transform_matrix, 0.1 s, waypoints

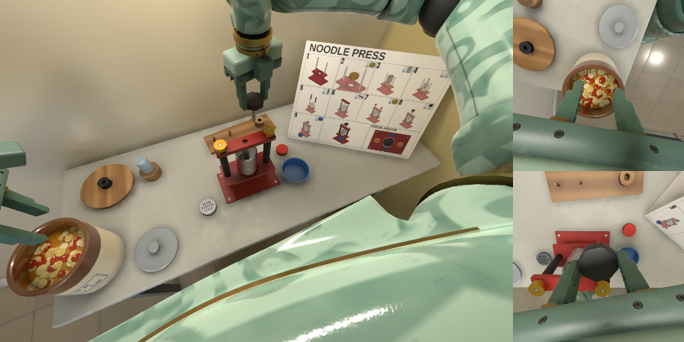R 475 -192 252, 0 0 -100, 17 -98 0, 50. L 362 261 253, 0 0 -100, -100 6 0, 41. Base. Head -26 60. Camera 124 -29 584, 45 -22 -87, -43 -90 0
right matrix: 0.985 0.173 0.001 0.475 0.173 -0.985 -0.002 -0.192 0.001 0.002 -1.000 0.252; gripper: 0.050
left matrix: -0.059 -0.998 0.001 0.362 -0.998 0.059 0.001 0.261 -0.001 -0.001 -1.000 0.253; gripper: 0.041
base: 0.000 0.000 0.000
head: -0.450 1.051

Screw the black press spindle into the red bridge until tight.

right matrix: 0.897 0.442 -0.003 0.434 0.442 -0.897 0.000 -0.165 -0.003 -0.001 -1.000 0.288; gripper: 0.040
left matrix: -0.059 -0.998 -0.003 0.362 -0.998 0.059 -0.004 0.261 0.004 0.003 -1.000 0.253; gripper: 0.042
head: -0.443 1.047
